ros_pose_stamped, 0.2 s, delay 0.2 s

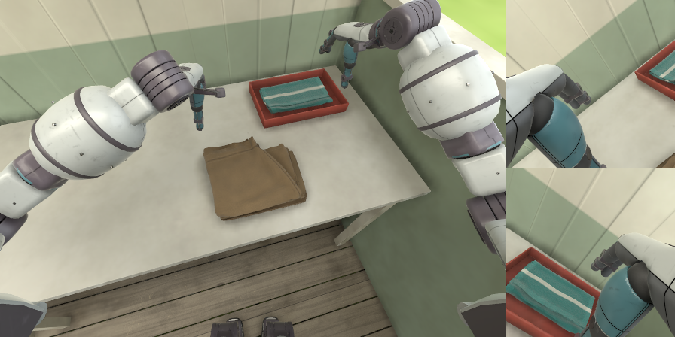R 797 -256 256, 20 7 -98, 92 33 21, 119, tips 21 -14 152, 30 129 154, 6 130 155. L 650 154 234, 20 2 -98, -98 -8 -20, 119, tips 21 14 152, 30 -124 155, 6 -130 155. Base. Head 0 58. Camera 133 0 704, 53 0 -85, 0 -100 0
right_pose: {position: {x: 0.7970, y: -0.2561, z: 0.2563}, orientation: {x: 0.574, y: 0.812, z: 0.085, w: 0.061}}
right_gripper: {position: 0.1190}
right_thumb: {thumb_x: 0.0212, thumb_y: -0.0137, thumb_z: 0.1515}
right_index: {index_x: 0.0298, index_y: 0.1291, index_z: 0.1538}
right_middle: {middle_x: 0.0055, middle_y: 0.1304, middle_z: 0.1547}
left_pose: {position: {x: 0.6503, y: 0.1543, z: 0.2341}, orientation: {x: -0.732, y: 0.674, z: -0.068, w: 0.075}}
left_gripper: {position: 0.1190}
left_thumb: {thumb_x: 0.0212, thumb_y: 0.0138, thumb_z: 0.1516}
left_index: {index_x: 0.0299, index_y: -0.1244, index_z: 0.1552}
left_middle: {middle_x: 0.0057, middle_y: -0.1296, middle_z: 0.1550}
base: {forward: 0.0000, left: 0.0000, turn_left: 0.000}
head: {pan: -0.001, tilt: 1.012}

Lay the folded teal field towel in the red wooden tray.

finished: true
